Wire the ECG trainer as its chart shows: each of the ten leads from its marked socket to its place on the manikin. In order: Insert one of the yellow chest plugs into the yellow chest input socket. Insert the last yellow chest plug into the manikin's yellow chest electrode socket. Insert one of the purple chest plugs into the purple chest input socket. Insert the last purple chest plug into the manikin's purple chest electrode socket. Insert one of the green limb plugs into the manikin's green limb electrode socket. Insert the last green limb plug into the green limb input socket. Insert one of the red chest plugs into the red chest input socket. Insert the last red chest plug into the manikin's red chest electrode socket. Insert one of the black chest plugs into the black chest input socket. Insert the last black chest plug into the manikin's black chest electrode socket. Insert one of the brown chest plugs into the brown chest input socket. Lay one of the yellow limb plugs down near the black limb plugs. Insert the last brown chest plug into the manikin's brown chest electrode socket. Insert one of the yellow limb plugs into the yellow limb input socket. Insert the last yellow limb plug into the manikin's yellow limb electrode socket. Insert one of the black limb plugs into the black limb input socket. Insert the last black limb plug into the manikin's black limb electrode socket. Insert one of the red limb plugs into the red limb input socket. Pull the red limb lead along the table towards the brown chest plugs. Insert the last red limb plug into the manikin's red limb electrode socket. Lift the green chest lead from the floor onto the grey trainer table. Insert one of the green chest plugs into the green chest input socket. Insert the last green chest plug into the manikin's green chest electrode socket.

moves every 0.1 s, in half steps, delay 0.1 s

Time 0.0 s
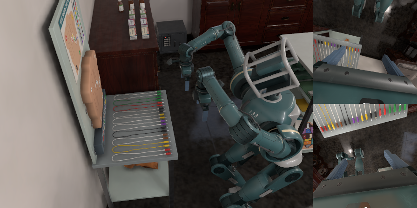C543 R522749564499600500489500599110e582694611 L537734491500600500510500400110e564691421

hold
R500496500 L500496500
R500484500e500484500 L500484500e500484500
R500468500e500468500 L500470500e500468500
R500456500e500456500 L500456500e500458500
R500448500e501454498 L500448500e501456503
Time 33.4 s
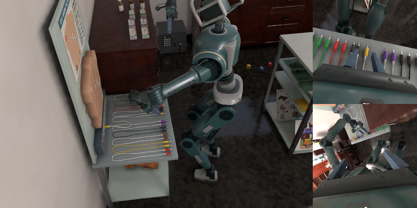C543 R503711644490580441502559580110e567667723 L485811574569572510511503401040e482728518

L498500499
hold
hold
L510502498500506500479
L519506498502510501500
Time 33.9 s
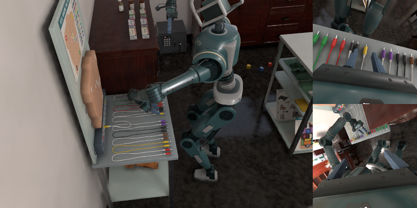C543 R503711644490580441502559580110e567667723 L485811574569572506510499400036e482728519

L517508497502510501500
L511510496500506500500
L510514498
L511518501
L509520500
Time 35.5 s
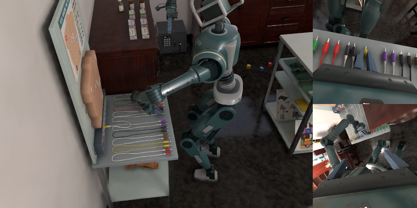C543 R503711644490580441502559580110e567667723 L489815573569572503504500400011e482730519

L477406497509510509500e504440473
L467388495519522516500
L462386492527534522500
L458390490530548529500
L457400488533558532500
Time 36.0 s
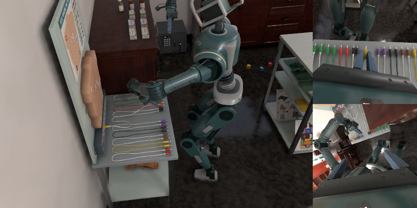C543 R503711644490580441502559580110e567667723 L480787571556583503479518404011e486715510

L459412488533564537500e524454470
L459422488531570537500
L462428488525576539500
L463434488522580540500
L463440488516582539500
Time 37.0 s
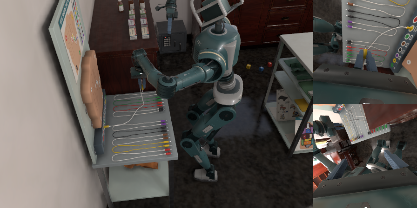C543 R503711644490580441502559580110e567667723 L460752565489599497403490521011e497702498

L464456491480584537500
L462456492473582536500e514486489
L458458490466578537500
L453458490462578537500
L442460491457574537500
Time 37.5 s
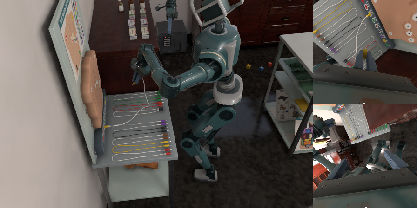C543 R503711644490580441502559580110e567667723 L449741563454588494450479584011e500699496

L427464490454566535500
L406472487460552531500
L389484485474532521500e487496513
L383492484488514512500e478494522
L394496488495504506500e472494529
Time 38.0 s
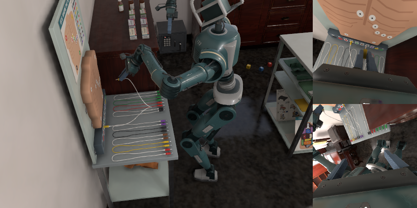C543 R503711643490580441502559580110e567667723 L427735560434574494489499599011e498699498

L419500491
L449502495
L472502497
hold
hold
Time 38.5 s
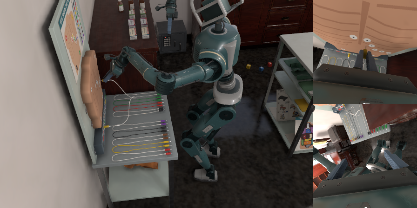C543 R503711644490580441502559580110e567667723 L411735559432573493490500600011e494699502

hold
hold
hold
L498500499
L494502499
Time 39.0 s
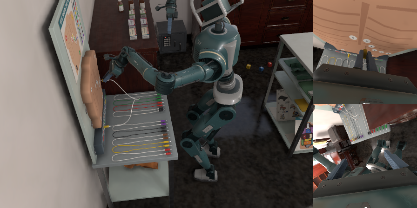C543 R503711644490580441502559580110e567667723 L411735559432573493490500600011e494699502

L489502499
L489502499
L489502499
L489502499
L489500499
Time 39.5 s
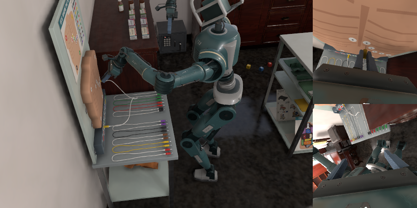C543 R503711644490580441502559580110e567667723 L409735559432573493490500599011e493699503

L489500499
L489498499
L490500497
L490500497
L488498496500500500500
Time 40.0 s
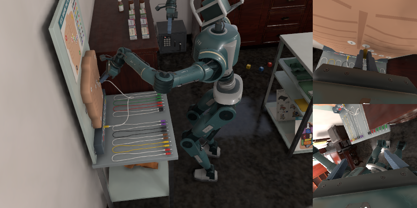C543 R503711644490580441502559580110e567667723 L406735559433574494490500600011e492699504

L486498497
L484500496
L484500496
L482500496
L478500496
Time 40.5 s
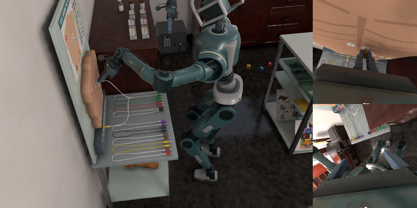C543 R504711644490580441502559580110e567667723 L405735558434574494491500600011e491699506

L476500495
L481500497
hold
L482500496
L488500496
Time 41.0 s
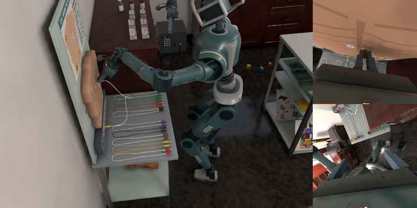C543 R504711644490580441502559580110e567667723 L404735558434575494490500600011e490699506

L493500496
L496500498
L501500498
L503500499
hold
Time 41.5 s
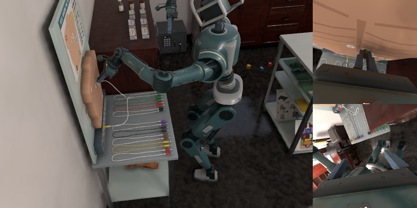C543 R503711644490580441502559580110e567667723 L404735558433574494491500600011e491699505

hold
hold
hold
L503500499500500500510
L503500499500500500508
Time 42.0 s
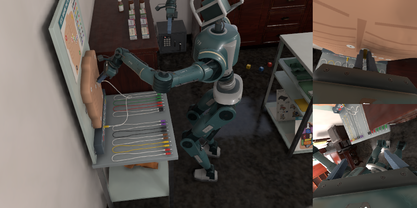C543 R503711644490580441502559580110e567667723 L404735558432573494490499600015e491699505

hold
hold
L500498500
L508486502
L521472504
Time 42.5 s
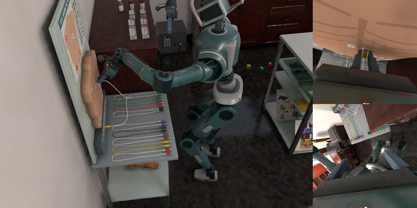C543 R503711644490580441502559580110e567667723 L405734558432573494490500600019e491699505

L545472504
L571482506501500498500e527490473
L598494509501502498500e536494464
L619502512500506500500
L620518510502522505500
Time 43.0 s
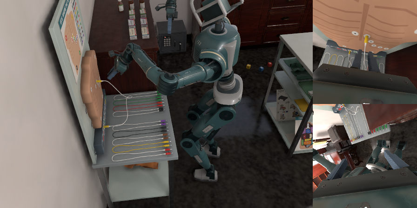C543 R503711644490580441502560580110e567667723 L425730560432573495493499600019e499698497

L606538506505542512500
L575570493513548522500
L546596480522546533500
L543608477520544537500
L558604482514546534500
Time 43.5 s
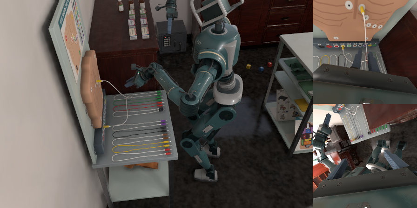C543 R503711643490580441502559580110e567667723 L444749558422555531531490595019e528716478

L583592494507552526500e627530478
L600582505501558521500e609510487
L599570511497560523500
L596564514495562529500
L583562512494564535500
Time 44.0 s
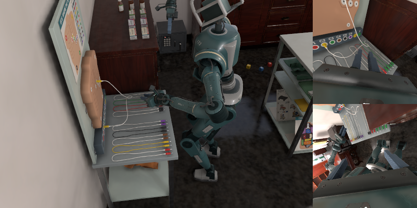C543 R503711644490580441502559580110e567667723 L470770559441535572578504562019e552717475

L572564509493568541500
L555564505488576541500
L541558503480582537500
L529554501471588528500
L521550497463590520521
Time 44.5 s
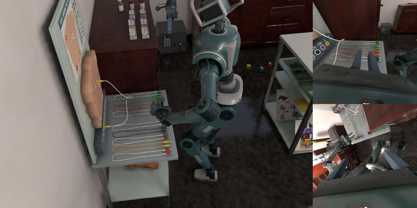C543 R503711644490580441502559580110e567667723 L481784560486534593593536501019e537717476

L515544496458588513500
L513542495453586510500
L509540496452582507500e396506542
L507540495450584506500e387496556
L505540494453582504500
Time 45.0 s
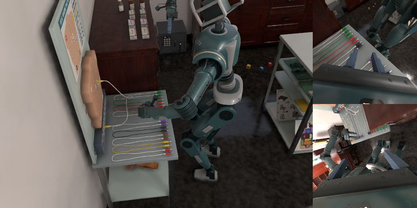C543 R503711643490580441502559580110e567667723 L485795559545568558559527424040e511719486

L504542493459580497500
L503544495469568491500
L502546496478552487500
L503540499486530488500
L502532501492514494500
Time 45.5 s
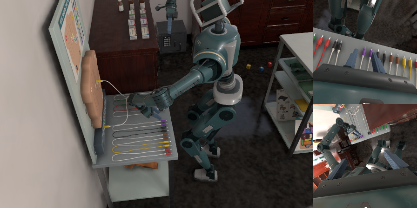C543 R503711644490580441502559580110e567667723 L486806557569572508510502401040e489723506

L500518500
hold
hold
L500500500500500500479
L504502502
L507506504
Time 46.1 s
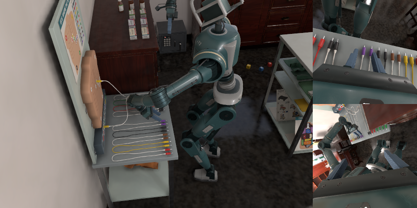C543 R503711644490580441502559580110e567667723 L486809557569572506508500400035e488725508

L509508504
L509506504
L507506504
L505510503
L504512502
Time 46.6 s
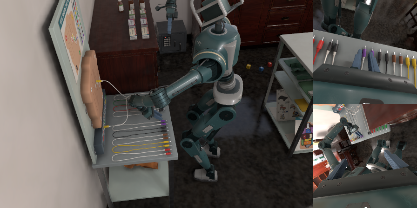C543 R503711644490580441502559580110e567667723 L488811558569572506508500400019e488726508

L504510500
L506508501
L508508502
L506510501
L504510500
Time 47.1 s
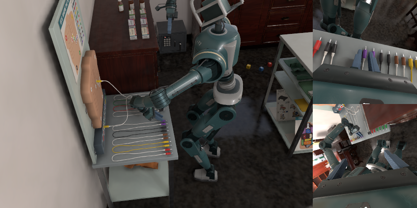C543 R503711644490580441502559580110e567667723 L490814559569572506508500400019e488727508

L500510500e494496508
L500510500e493498510
L500510500e497504505
L500512500
L500512500
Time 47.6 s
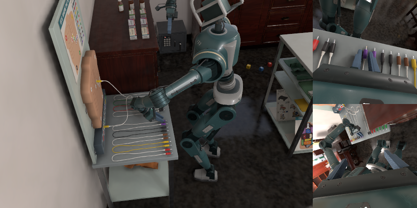C543 R503711644490580441502559580110e567667723 L490816558570572506508500400019e487728510

L500510500
L500500500
hold
hold
hold
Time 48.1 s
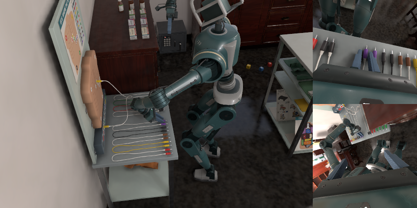C543 R503711644490580441502559580110e567667723 L490817559569572506508500400019e487728510

hold
hold
L500500500500500500481
L498500499
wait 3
L499488502
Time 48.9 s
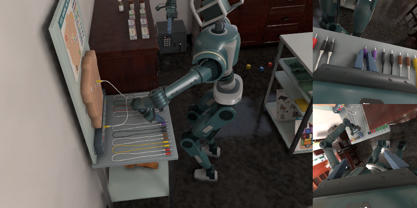C543 R503711644490580441502559580110e567667723 L490817558569572506508500400011e487728510

L495470502501500503500
L481448502505488512500
L467426504513470522500
L456424507521448526500
L452436512525430521500
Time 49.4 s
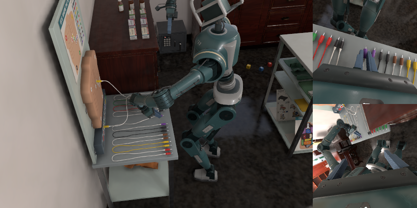C543 R503711644490580441502559580110e567667723 L484803559556579525528511405011e496720497

L452452516530416511500
L453460519538410503500
L457470519540410495500
L457474519540412491500
L456480521537412485500
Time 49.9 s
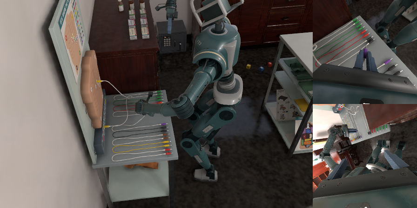C543 R503711644490580441502559580110e567667723 L472792564512563577585533460011e517720482

L455484522533412478500
L457490523526412470500
L456494525518414464500
L456498530514414458500
L455504531514414453500
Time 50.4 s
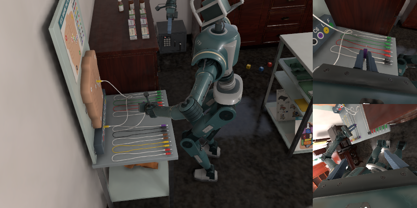C543 R503711644490580441502559580110e567667723 L459789571459551575588502547011e522720480

L454510533515416456500e453512523
L454514531511416461500e439522532
L450528533499418462500
L437528536481420466500
L429536531468424471500
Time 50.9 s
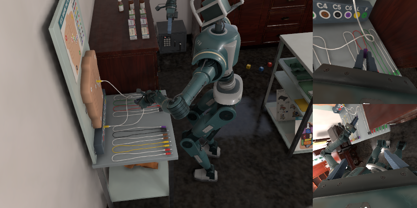C543 R503711643490580441502559580110e567667723 L446794579437567539536481591011e502725493

L419538524464428482500
L403534516473440496500
L387528507483460507500
L387520498491478509500
L398512494
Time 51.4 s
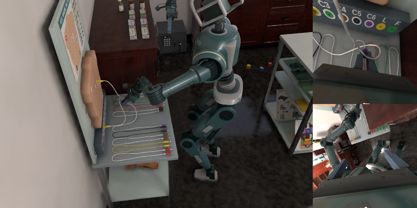C543 R503711644490580441502559580110e567667723 L421802582433574494491500600011e481731521

L422504495
L448500497
L470498496
hold
hold
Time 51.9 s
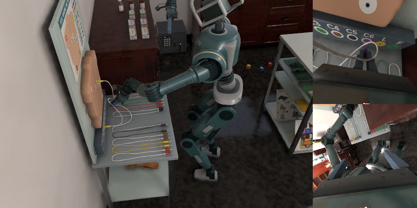C543 R503711644490580441502559580110e567667723 L409803582432573494491500600011e480731525

hold
hold
L498500499
L492500498500498500500
L489502499
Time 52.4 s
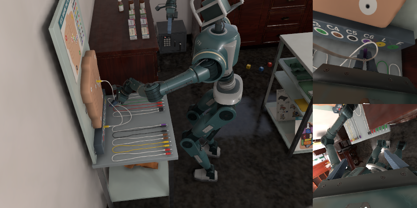C543 R503711644490580441502559580110e567667723 L408803581432573493490500600011e480731525

L489502499e496494509
L489500499
L487498498
L489500499
L489500499
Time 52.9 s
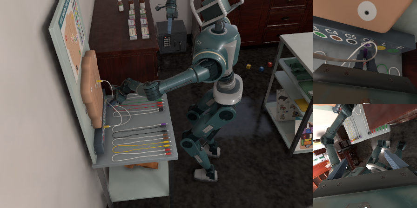C543 R503711644490580441502559580110e567667723 L405803581432573493490500599011e479730527

L489500499
L487500498
L485500499
L483500498
L483500498
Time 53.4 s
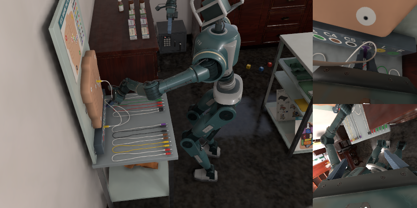C543 R503711644490580441502559580110e567667723 L403803581433574493490500599011e478731528

L479500496
L477500497
L475498496
L500502500500500500500
hold
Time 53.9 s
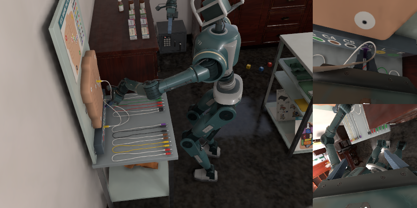C543 R503711644490580441502559580110e567667723 L402803581434575493490500599011e478731529

hold
hold
hold
hold
L498502499500500500510
L498502499500500500509
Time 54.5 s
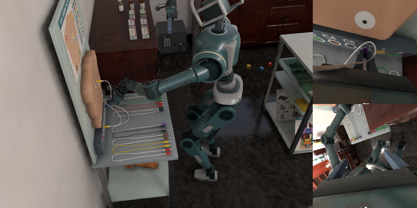C543 R503711644490580441502559580110e567667723 L402804581433574493490500599017e478731529

hold
hold
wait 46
L502498501
L511484501
L523470503
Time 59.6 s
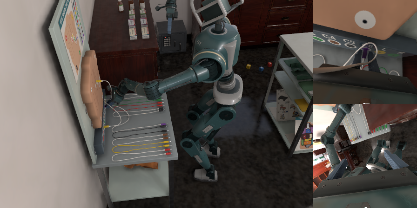C543 R503711644490580441502559580110e567667723 L403801581433574493490500599020e478730528

L549472504
L574482508
L600486510
L620484510498500499500
L631484507496498498500e512494472
